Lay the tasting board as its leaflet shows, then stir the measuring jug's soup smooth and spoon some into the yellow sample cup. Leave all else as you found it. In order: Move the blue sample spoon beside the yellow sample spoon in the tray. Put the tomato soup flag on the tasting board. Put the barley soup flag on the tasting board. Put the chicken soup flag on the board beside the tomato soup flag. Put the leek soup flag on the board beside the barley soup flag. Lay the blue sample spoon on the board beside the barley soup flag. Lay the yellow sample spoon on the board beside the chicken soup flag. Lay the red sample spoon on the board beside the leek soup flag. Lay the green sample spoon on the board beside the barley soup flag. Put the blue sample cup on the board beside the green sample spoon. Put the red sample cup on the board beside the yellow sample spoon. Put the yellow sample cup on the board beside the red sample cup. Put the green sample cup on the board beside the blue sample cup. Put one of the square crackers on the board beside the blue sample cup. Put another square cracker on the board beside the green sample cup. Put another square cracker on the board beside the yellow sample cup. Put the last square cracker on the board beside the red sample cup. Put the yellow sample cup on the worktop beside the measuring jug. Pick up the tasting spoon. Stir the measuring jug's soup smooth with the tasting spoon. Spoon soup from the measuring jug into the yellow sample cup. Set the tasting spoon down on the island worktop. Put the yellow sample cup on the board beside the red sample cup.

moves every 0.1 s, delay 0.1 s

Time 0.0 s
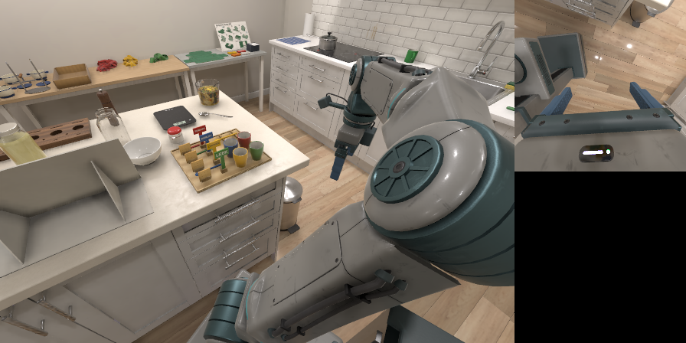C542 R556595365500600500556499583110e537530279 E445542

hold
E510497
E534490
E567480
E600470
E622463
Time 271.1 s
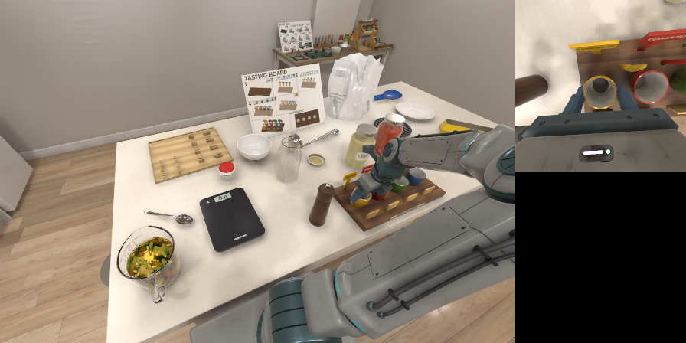C544 R587644373492598519591500540057e578540289 E476544

R492471502
R484467504
R473467506500499500500
R462469509
R452475510500499500500e473486501
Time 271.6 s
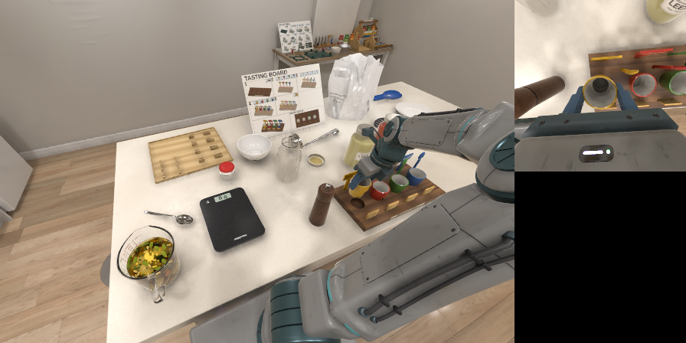C544 R580629374492598519591500541057e568533286 E476544

R445482510
R442489509500499501500
R440494508500498501500
R440497506
R440498503501499500500
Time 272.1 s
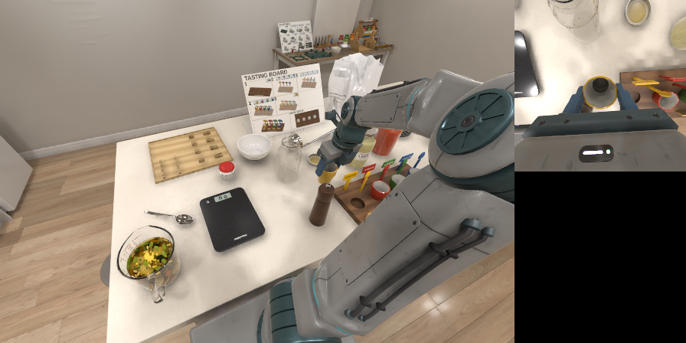C544 R551620379491598518590500543057e553526288 E476544

R439500501
R439502500500499500500e479496507
R440503499500498501500
R441503497500498501500
R440504494
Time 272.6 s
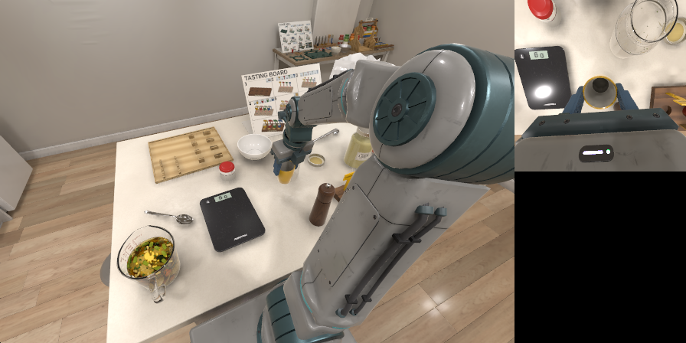C544 R514621379491598519589499545057e536522292 E476544

R439506493500499500500
R441506492
R441506490500498501500
R441507488
R442507486500499500500e490505523
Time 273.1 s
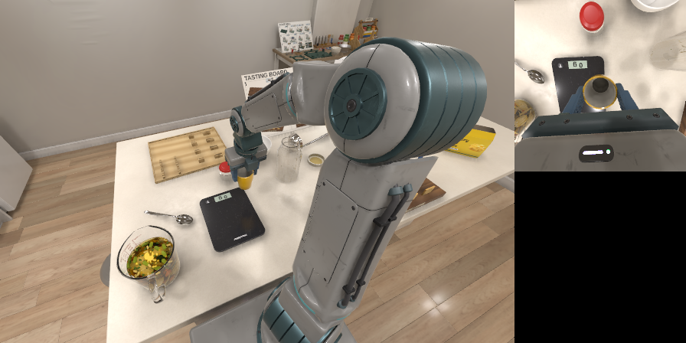C544 R485624374491598519589500546057e530522298 E476544

R442508484500499500500e488506525
R442508482500498500500e483507525
R443508480e479508524
R444509478
R445510477500499501500
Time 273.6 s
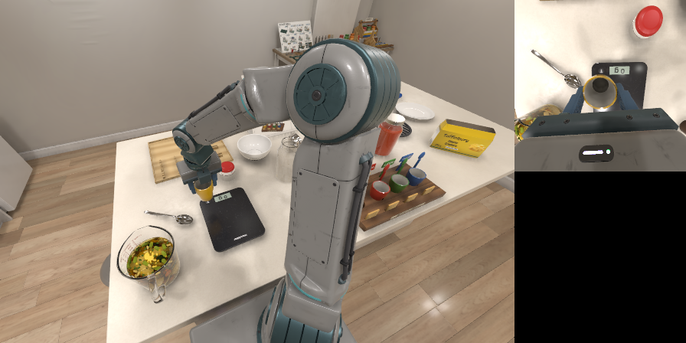C544 R454628365491598518587499549057e522526312 E476544

R445510475500498501500
R446510474
R448511472500499500500e465514517
R450513471500499500500e464515515
R453514471e463515510
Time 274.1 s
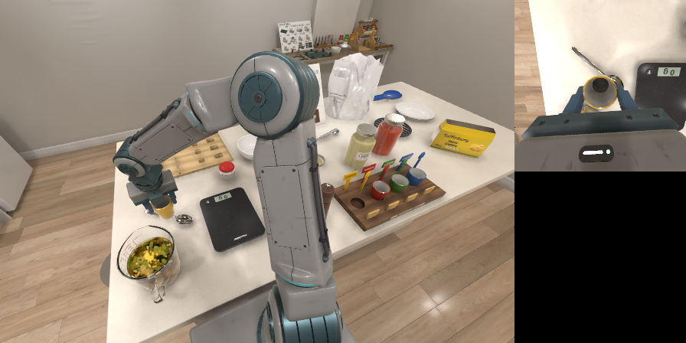C544 R424634351490598518586500550057e504532322 E476544

R460514474501499501500e466515506
R467513478
R477511484
R485508489
R494505495
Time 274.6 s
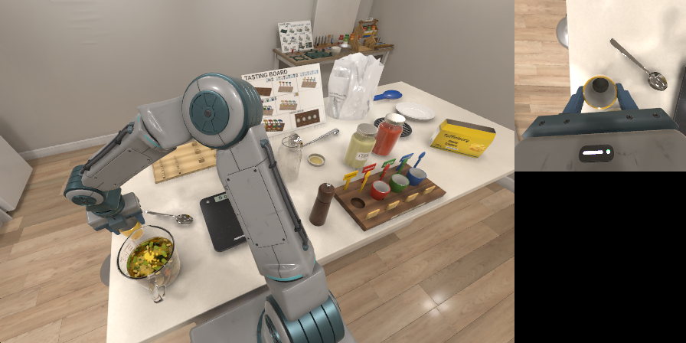C544 R405641338489598518586500551057e487539325 E476544

R499501499
hold
hold
hold
R500502500
R500504499499500499500
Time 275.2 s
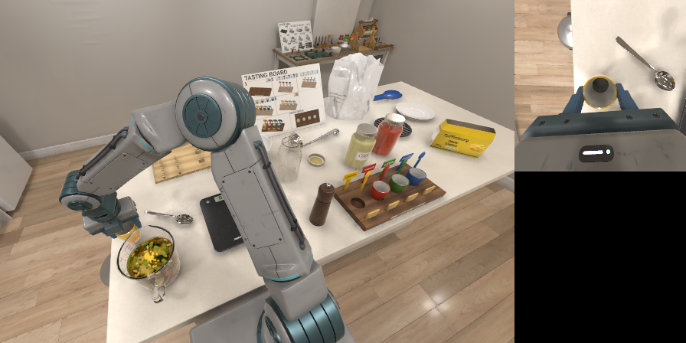C544 R403643337489598518586500551057e485540325 E476544

R500505499
R501504500
R501504500
R501505500
R500505500
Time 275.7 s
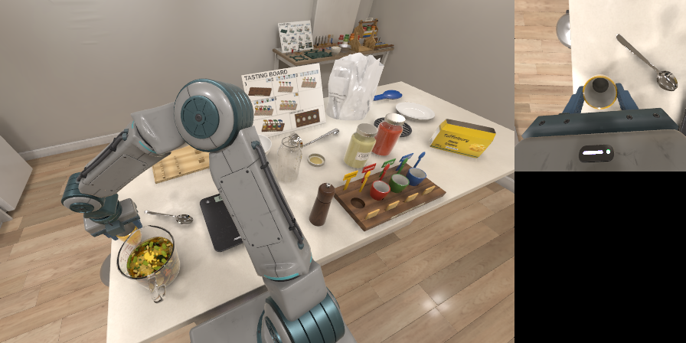C544 R403645336490598517586500551057e484541326 E476544

R500504500
R501504499
R501504499
R500504500
R500504501
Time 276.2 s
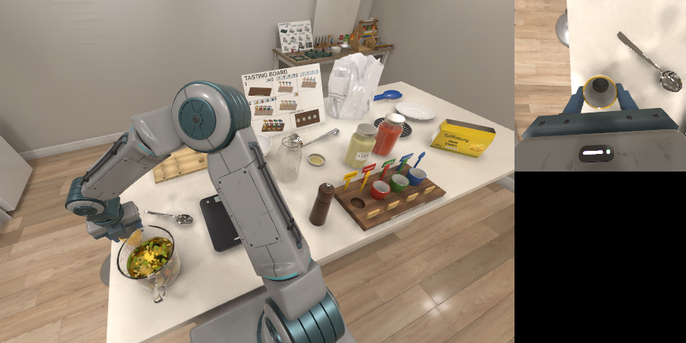C544 R403648336490598517586500551057e483542327 E476544

R500500500
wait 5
R500500500500500500512
hold
hold
hold
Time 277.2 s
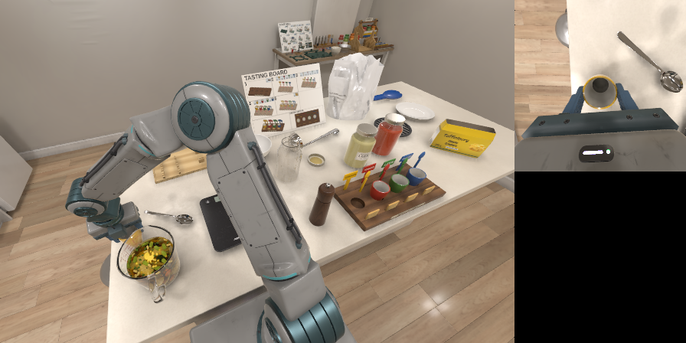C544 R403648336490598517586500551057e482542327 E476544

hold
hold
hold
R500496500
R500490500
R501483501500499499500
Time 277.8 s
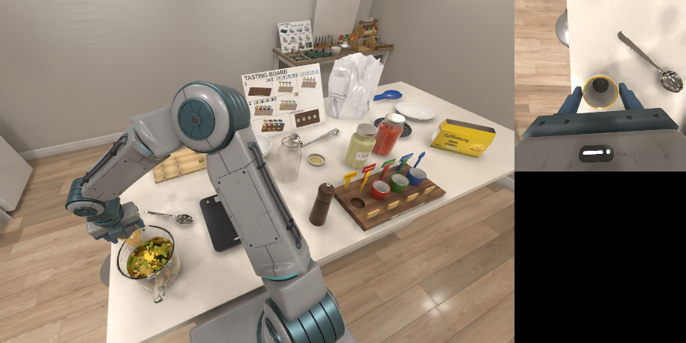C544 R403647336490598517586500551069e483542326 E476544

R501478501
R503477505499497497500
R506479510498494494460
R510486517497488491460
R514494523495484487470
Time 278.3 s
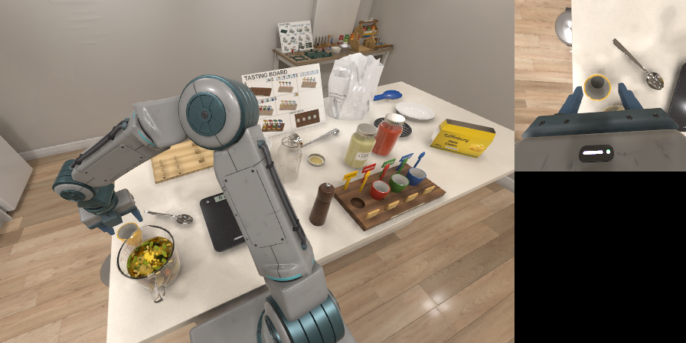C544 R404637338494599516583496556052e486540326 E476544

R517502527493480485500
R517510529492478484500e495527530
R517517528490478485500
R516521525487478486500
R513524521487479488500
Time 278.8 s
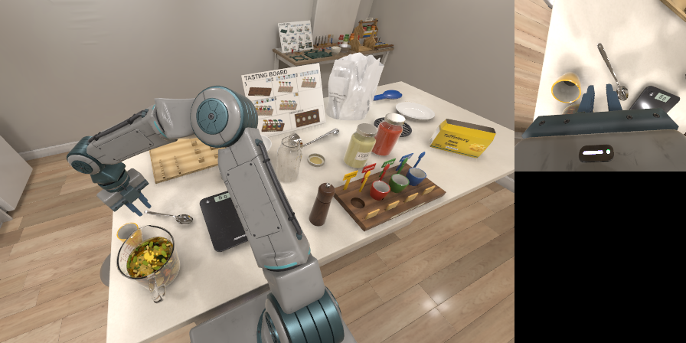C544 R413639353516599505554487583022e485551339 E476544

R510526516488482491500
R507524510490486493500
R505519505493491496500
R502512502496495498500
hold
